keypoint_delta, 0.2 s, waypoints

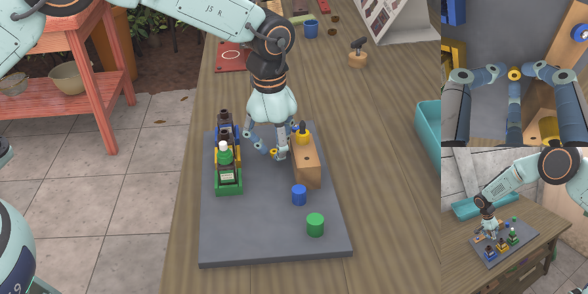R 41 567 719, 0 100 0, 97 0 -25, 23, tips 0 -20 146, 17 10 146, -17 10 146. Camera 1423, -7 60 79, 99 12 0

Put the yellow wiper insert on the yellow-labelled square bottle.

R500500500496500501504500499t500499500i502501501m498501501
